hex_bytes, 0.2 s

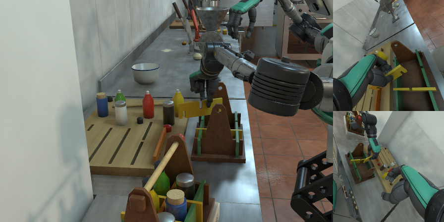R 256 237 1317, -7 100 -3, -88 -7 -47, 40, tips 15 19 124, 24 74 125, 6 75 125, -10 40 67, -21 39 60. L 116 406 1104, -2 100 7, 20 7 -98, 3, tips 15 -38 124, 24 -56 125, 6 -56 125, -10 -42 56, -22 -42 51. Base. Camera 549, -1 36 93, 100 3 0

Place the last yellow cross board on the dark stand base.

80080080080080080094D8008008008008008008008008008008008008008008009607C482D81882B9DBFFF800800800800800800800800800800800800800800800800800800
